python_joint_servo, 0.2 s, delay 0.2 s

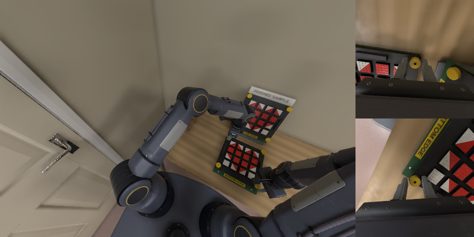R joints -18 27 -46 137 3 15 33, 281 -299 865, 0 0 -100, 86 51 0, 32. L joints -28 73 14 62 -34 62 -41, 509 -131 864, -1 0 -100, 100 -9 -1, 32. Torso joints 540. Base. Camera 42 26 1546, 56 22 -80, 37 -93 0
right.servo_j([-0.308, 0.470, -0.808, 2.394, 0.056, 0.260, 0.568])
right.gripper.move(0.032)
left.servo_j([-0.487, 1.280, 0.236, 1.078, -0.587, 1.086, -0.721])
left.gripper.move(0.032)
torso.move(0.540)
base.move(0.000, 0.000, 0.000)

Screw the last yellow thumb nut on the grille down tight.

right.servo_j([-0.152, 0.417, -0.620, 2.390, -0.318, 0.275, 0.016])
left.servo_j([-0.576, 1.263, 0.055, 1.085, -0.391, 1.032, 0.102])
